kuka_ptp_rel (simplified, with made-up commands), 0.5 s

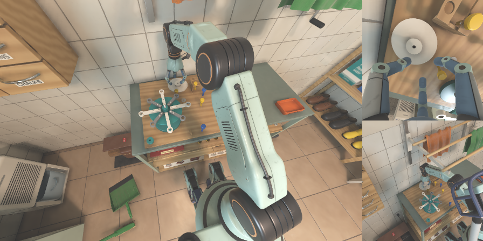R joints -8 39 57 -1 72 -167, 614 85 90, -1 1 -100, -100 9 1, 55, tips 0 -35 147, 30 18 146, -31 18 147. Torso joints 124. Base. Camera 53 194 596, 48 -12 -87, -25 -97 0

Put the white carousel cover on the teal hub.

PTP_REL {A1 1.91, A2 7.14, A3 -8.70, A4 0.30, A5 1.08, A6 0.98}
